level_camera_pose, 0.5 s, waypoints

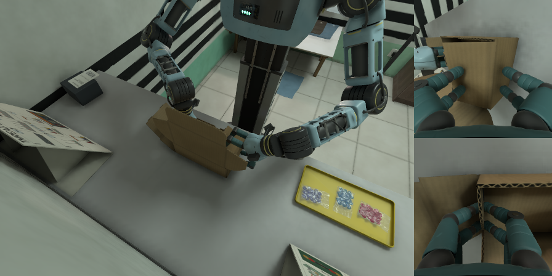R -86 627 444, -3 100 -5, 87 0 -50, 0, tips 18 -7 130, 19 6 130, -19 7 128, -19 -7 127. L 83 573 349, -61 71 35, 62 70 -35, 59, tips 19 38 120, 19 -37 120, -19 -39 120, -19 37 120. Base. Camera 653, -1 82 57, 100 1 0
R478657361497600495587500450000t500500500i500500500m500500500r500500500 L521643337439571535562570465059t500500500i500500500m500500500r500500500 B500500500

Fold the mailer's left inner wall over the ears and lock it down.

Rt500519489i500470478m500480489r500520487 L520643338442574533564567463061i500498501m500501500
